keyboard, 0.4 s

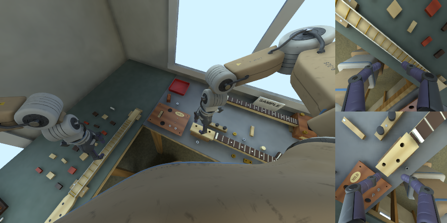R 165 544 257, 0 100 0, 24 0 -97, 45, tips 0 -31 146, 0 31 146. L -311 544 139, 0 100 0, -25 0 97, 47, tips 0 32 146, 0 -32 146. Base. Head -14 57. Camera 646, 0 84 54, 100 0 0

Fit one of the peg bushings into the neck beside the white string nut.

R> d73 f6 w1 q1 x13 thumb 0 4 0 index 0 -3 0 L> d1
